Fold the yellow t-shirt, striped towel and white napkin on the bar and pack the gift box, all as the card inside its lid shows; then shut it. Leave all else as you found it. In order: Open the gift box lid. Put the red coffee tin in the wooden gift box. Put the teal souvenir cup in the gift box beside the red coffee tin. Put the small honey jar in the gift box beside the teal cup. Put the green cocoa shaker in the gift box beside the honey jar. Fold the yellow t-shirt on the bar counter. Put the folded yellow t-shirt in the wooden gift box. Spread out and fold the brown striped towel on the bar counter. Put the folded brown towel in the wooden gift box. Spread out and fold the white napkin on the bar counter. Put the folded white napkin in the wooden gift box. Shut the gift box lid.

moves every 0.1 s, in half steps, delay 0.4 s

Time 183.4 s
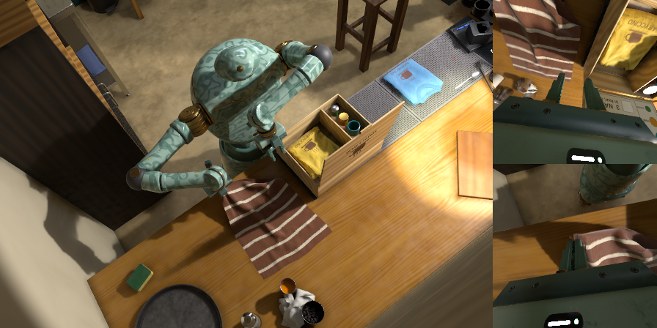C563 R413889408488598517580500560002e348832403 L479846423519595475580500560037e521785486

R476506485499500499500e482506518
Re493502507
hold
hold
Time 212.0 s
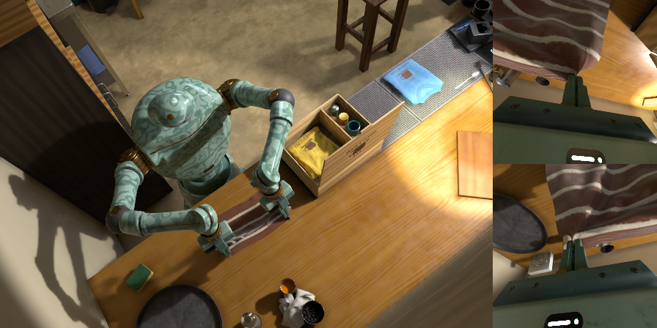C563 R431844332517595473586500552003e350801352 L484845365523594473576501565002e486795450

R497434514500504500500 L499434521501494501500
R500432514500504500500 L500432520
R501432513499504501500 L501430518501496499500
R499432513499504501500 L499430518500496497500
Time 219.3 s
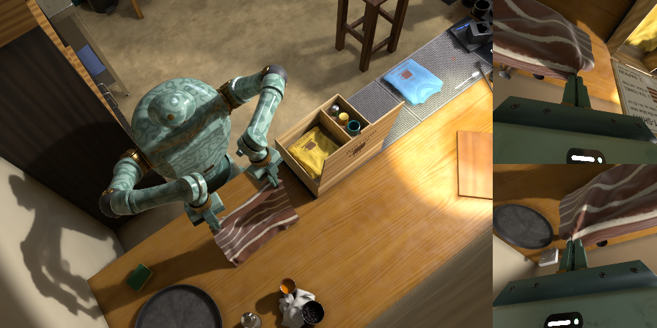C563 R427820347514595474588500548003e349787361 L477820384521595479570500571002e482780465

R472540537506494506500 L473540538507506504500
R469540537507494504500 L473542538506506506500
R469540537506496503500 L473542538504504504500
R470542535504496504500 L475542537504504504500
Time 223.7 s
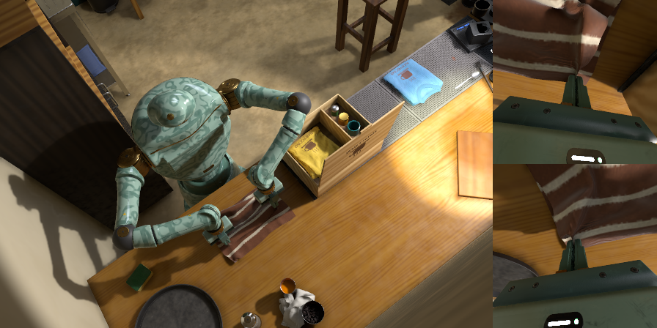C563 R422894354512598484580500560003e346824344 L471894391514597482580499560002e500813457

R508510491 L506510494
R514516486 L510516490499500499500
R517520483 L511520486497500500500
R518524482499500499500 L513522484496500499500
R518524482 L513522484
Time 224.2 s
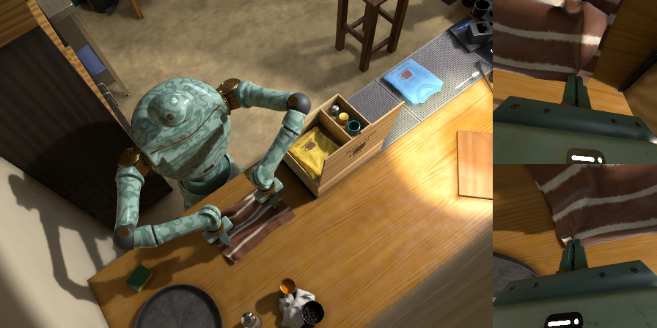C563 R422894354512598484580500560003e346825344 L471894391515597481580500560002e500813457

R515522482 L511522486497500497500
R514524483 L511524486494500497500
R514528486 L510528487494500497500
R511530489 L510530490496500496500
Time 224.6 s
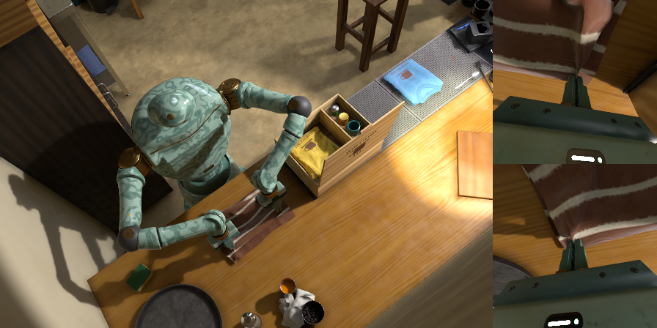C563 R426899350512598484580500560003e349827344 L474899388515597479580500560002e501816456

R506524491 L506524491497500497500
R503518494 L503518494496500499500
L501508499
hold
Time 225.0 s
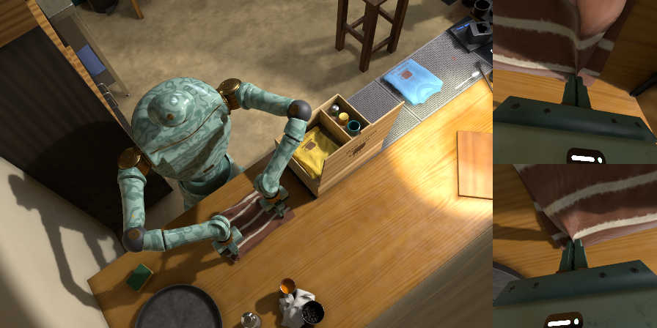C563 R429905347512598484580500560003e352831344 L477905385517596477580500560002e501820454

hold
hold
R493498496500500500520 L507498507500500500520
R484498490500500500539 L514496511500500500540
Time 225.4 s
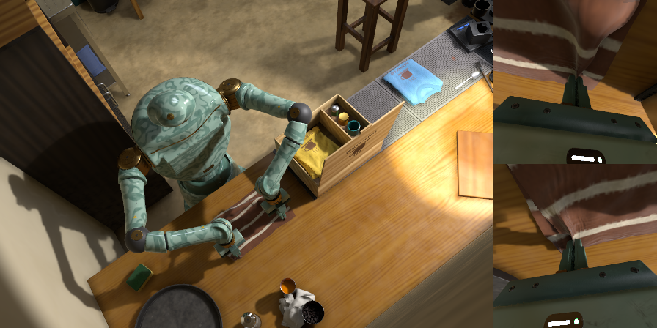C563 R430908346513598483580500560003e354833344 L477908384518595475580500560002e501822453

R479494487 L518494515
R482486487 L517486514
R487464493 L511464508
R496446499 L504446504
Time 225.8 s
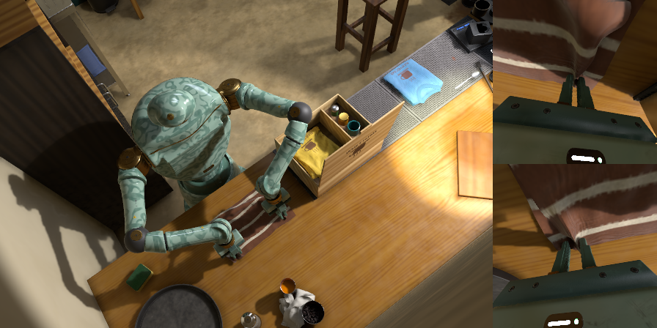C563 R429908345513598484580500560035e353833344 L478908385518595475580500560025e501822453

R499456501 L499458501
L499482501
hold
R500500500
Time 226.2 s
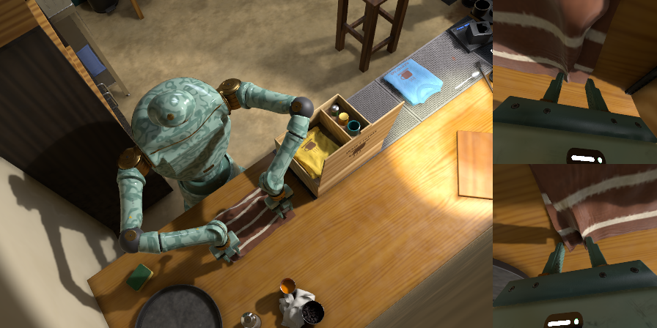C563 R426903343513598483580500560042e349831343 L481903387518595475580501560042e503820457

R497496503 L497496503
R493486513 L489486506503500500500
R487472524 L480474509504500501500
R482456538501500501500 L468456516506500503500
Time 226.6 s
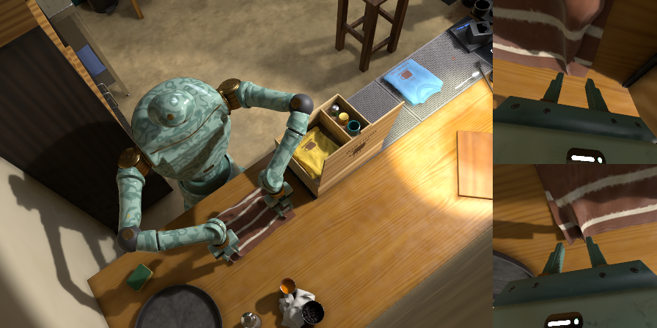C563 R426900343513598484580500560042e348828343 L481899387518595475580500560042e503817459

R476444550 L458444520509500506500
R472438557503500503500 L452438523509500506500
R472436557503500503500 L452438523509500506500
R472434554504500504500 L458436523509498506500
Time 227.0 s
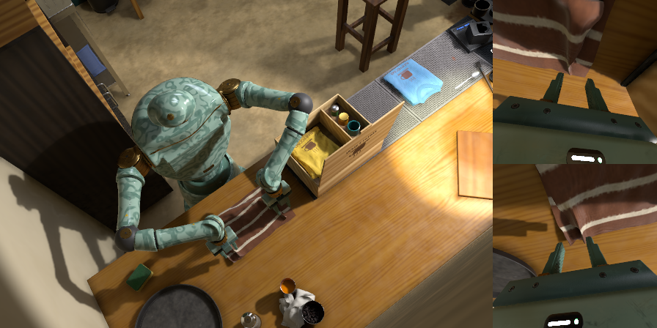C563 R424896346513598483580500560042e347827343 L478896388518596477580500560042e502815458

R472434551 L463434523509498506500
R473432550504500504500 L466432523507500504500
R473432550 L470430524507500504500
R472430548504498504500 L473432524507500504500
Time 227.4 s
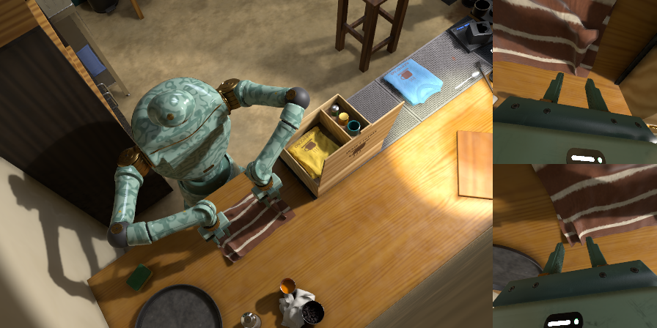C563 R419883357511598485580500560042e344819344 L469883392514597482580500560042e500807459

R473430547506498503500 L473430524506500506500
R473430547506500503500 L470430524506500506500
R475434545504500504500 L472432523506500503500
R479444538 L476444518506500503500
